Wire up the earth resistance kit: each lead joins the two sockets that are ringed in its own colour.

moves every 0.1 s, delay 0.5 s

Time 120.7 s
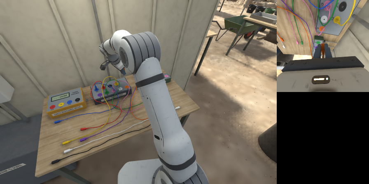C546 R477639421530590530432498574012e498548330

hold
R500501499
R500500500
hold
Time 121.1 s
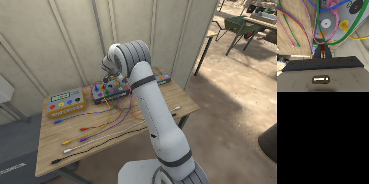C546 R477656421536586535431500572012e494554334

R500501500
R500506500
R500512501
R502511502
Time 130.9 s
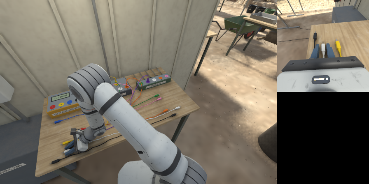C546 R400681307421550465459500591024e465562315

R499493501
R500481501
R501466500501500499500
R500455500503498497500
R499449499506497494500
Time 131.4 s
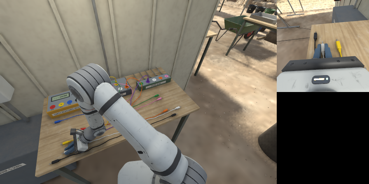C546 R400681307421550464459500591012e465562315

R501447501508496491500
R504446505510495490500
R508449515510495489500
R514455525510495489500
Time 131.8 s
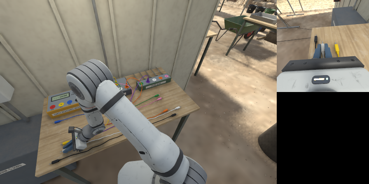C546 R401672307422552465459499591012e471551310

R520466535511495489500
R525477543511494488500
R528486548511494488500
R530491550511495488500
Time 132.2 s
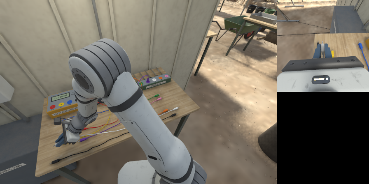C546 R401650309431565468453494588012e487533298

R530494550511495488500
R530495550511494488500
R530496551511494488500
R531496551511494488500
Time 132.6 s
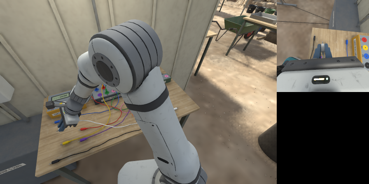C546 R410637324445580474445489583012e497528297

R531495551512494487500
R531496551512495487500
R531496551511495488500
R531496550511494488500
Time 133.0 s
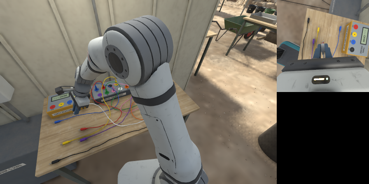C546 R423634345461591484436486576012e500528301

R531495551511494487500
R531496551511494487500
R531496551511494488500
R531496551511494488500
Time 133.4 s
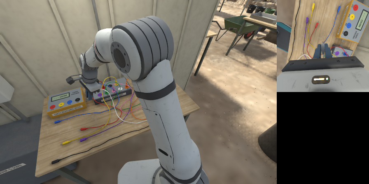C546 R435631366478597498429485569012e501530306

R530498550512494488500
R530504550512494488500
R527517544511495488500
R520534533510495488500
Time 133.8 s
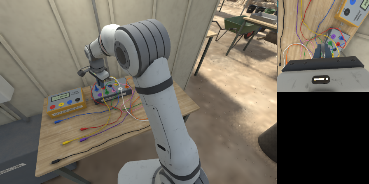C546 R448629388494599512421488560012e501533313

R512548519510495488500
R505555507509495489500
R502552500507496492500
R500544499504497496500
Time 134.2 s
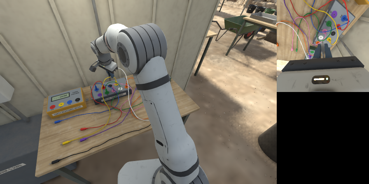C546 R461628409508595529415492552012e501538320

R500531499
R500519499
R500510499
R500504499
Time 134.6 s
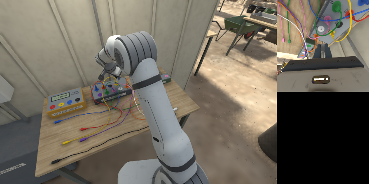C546 R465647417521588542411499546012e495546326

hold
hold
hold
hold
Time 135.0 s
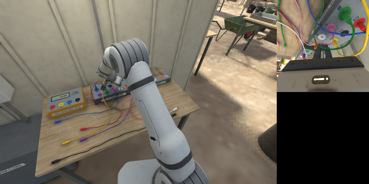C546 R465658416521587545410500544012e492550329

R501507499500500499500
R501513499
R502513501
R502507503
R502504503
R500504501
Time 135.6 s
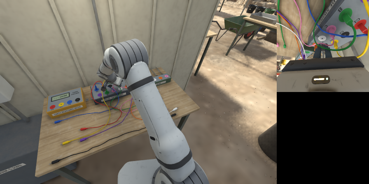C546 R465659416521587544410500544012e492550329

R500505500
R500506499
R501505499
hold
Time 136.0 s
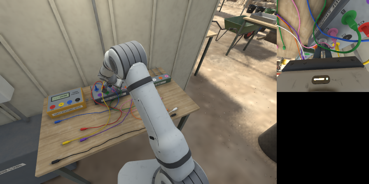C546 R466663417522587544410500544012e491553331

hold
hold
R501504500
R501506500
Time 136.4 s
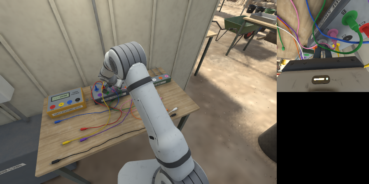C546 R466664417522587545410500544012e491553331

R501507500
R501508500
R501509500
R501510500
R501511500
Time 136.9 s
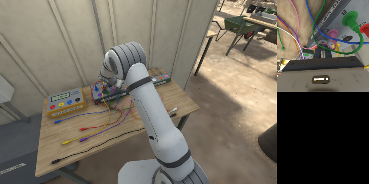C546 R466665417522587545410500544012e491553332

R501512500
R501514500
R501516500
hold
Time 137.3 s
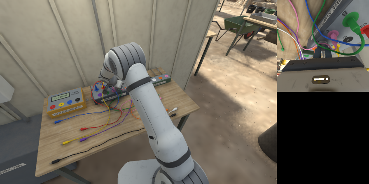C546 R465666417522587545410500544012e491554333

hold
hold
hold
R501511500
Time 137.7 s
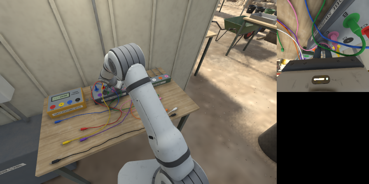C546 R465667418522586546410500544012e490555333

R501507500
R501503500
R501500500
R501499500
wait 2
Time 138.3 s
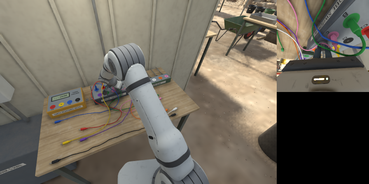C546 R465666417522586546410500544012e490555333

R501499500500500499512
hold
hold
hold
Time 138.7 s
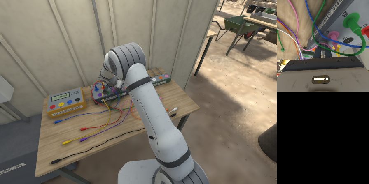C546 R466666417522587544410500544012e491554332

hold
hold
hold
hold
R499495498
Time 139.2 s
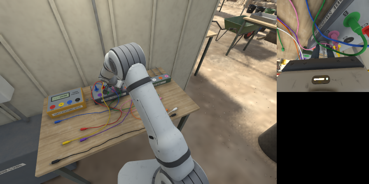C546 R466666417522587544410501544024e491554332

R498488497
R496474494
R494461491500501501500
R493450487497502504500
R493446485493504508500
R491446482489505511500
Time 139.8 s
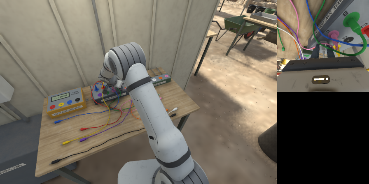C546 R466664416523587544410501544023e491553331

R488450476486506514500
R484458465485507516500
R481469455485508516500
R479483447484508516500
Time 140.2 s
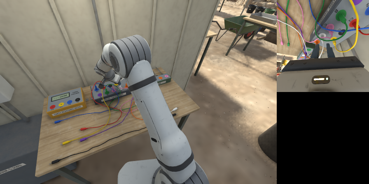C546 R463645412519590540412498547024e496543323

R477495444483508517500
R477503443483508517500
R477507442483508517500
R477508441483508517500
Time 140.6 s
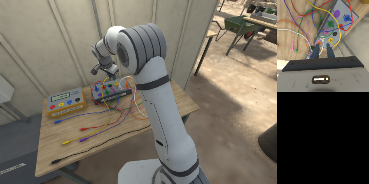C546 R457628398502598520418490556024e502534314

R478509442483508517500
R479510443484508517500
R479513444484508517500
R480521448484508516500
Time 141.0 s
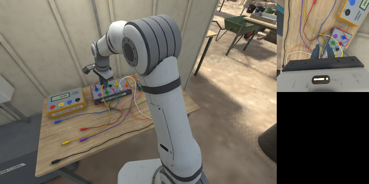C546 R447627374479598499428486568024e506529307

R482531454484508516500
R486542466484508516500
R490549477484508515500
R494554489485507515500
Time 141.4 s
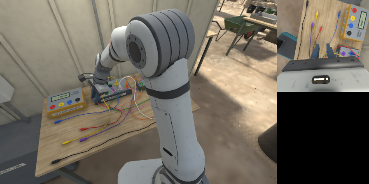C546 R438631351455588481440486579024e508526301

R497555496486507514500
R499551499489506512500
R499544499493504508500
R499531499497502504500
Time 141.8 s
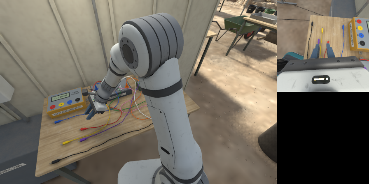C546 R432647336435570470452493587024e502531309

R499518499
R500507499
R500502499500500500500
hold
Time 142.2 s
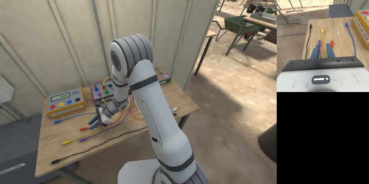C547 R431667334422552466459499591024e493549329

hold
R495501495
R489503489500499500500
R482506483499498500500
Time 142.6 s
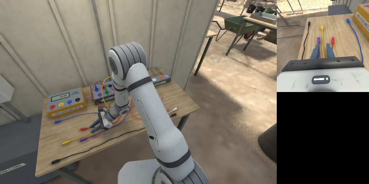C546 R430672334421551466460500592024e491553332

R478507479499497501500
R479507480
R483508484500499500500
R488510490
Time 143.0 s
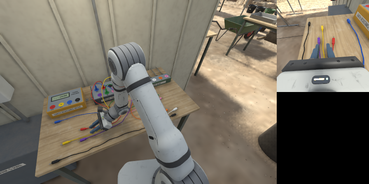C546 R428673332421551465460500592024e489554331

R491511494
R495510497
R498507498
hold
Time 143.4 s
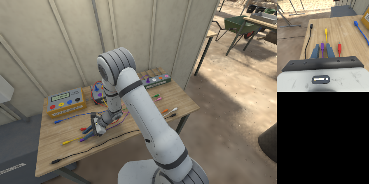C546 R420676325422550463457500590024e481557328

hold
hold
R500500500500500500476
hold
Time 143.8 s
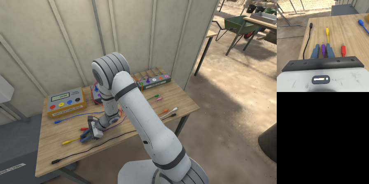C546 R417680323422550463457500590024e478561328

hold
hold
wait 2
R500497500
R500492500
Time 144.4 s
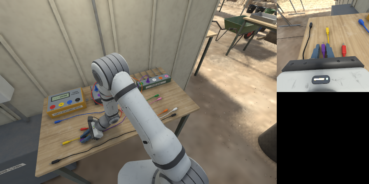C546 R417680323422550463457500590013e478561328

R500481500
R500466500501500499500
R500455500503500494500
R499449500505500488500
R499447502507500484500
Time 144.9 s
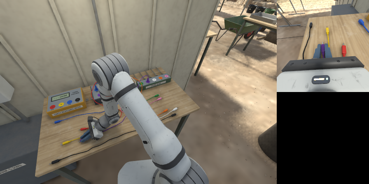C546 R417679323422550463457500590012e478560328

R500447508508500482500
R502450518509500482500
R503456530509500481500
R504466542509500480500
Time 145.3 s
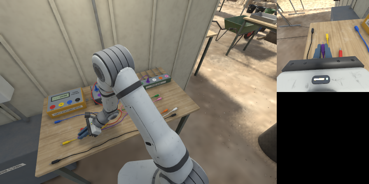C546 R417665323425555464457500590012e486544316

R506476550509501480500
R508485556509501480500
R508489558509501479500
R508491558509501479500
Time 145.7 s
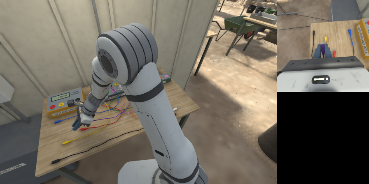C546 R418644328442576472457500590012e497529301

R508492558510501479500
R509492558510500479500
R509493558510500479500
R509495558509500479500
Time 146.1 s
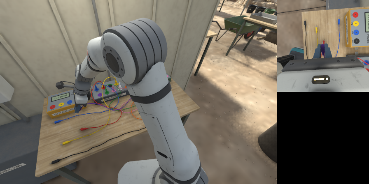C546 R420634349466592483458501591012e495532305

R509498558509500479500
R508512551509500479500
R506531539509500480500
R504546524509500481500
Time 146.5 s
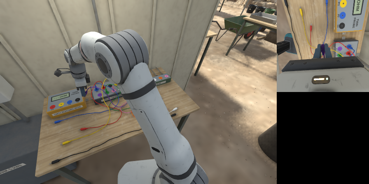C546 R424630374494600497459501591012e487542314

R503554511508500482500
R501552502506500486500
R500544499503500492500
R500531498501499497500
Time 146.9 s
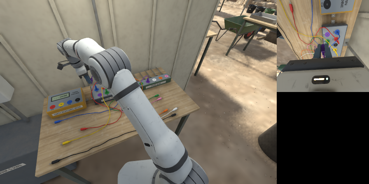C546 R427631396523597510460500591012e475561326

R501519499
R501509499500500500500
R501504500
hold
